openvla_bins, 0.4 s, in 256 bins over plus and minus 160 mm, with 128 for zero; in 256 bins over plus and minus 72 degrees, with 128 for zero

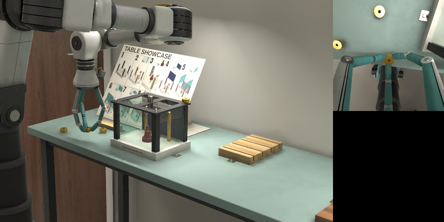R -267 56 1868, -2 96 28, 44 26 -86, 18, tips 0 -15 198, 15 8 199, -13 7 199. Base. Camera 637, 1 -96 -28

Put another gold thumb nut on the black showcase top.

136 80 109 128 117 125 5 128 128 128 128 127 127 128 129 128 128 128 128
